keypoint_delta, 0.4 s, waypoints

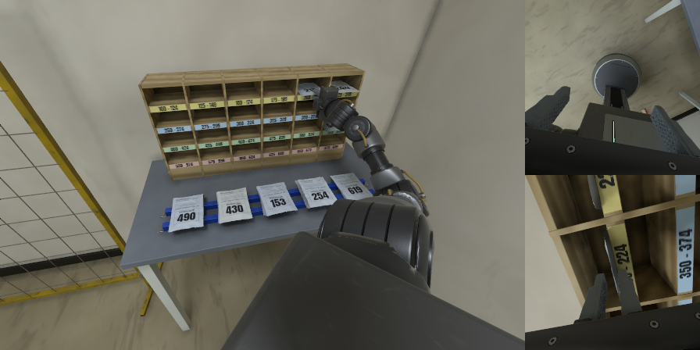R 209 287 855, -21 0 98, 0 100 0, 17. L -274 113 -48, 0 100 0, 55 0 83, 110. Base. Head -57 39. Camera 1402, 0 63 78, 100 0 0

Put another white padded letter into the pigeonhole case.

R502502492500500500500500500 L500500500 B500500499 E501500
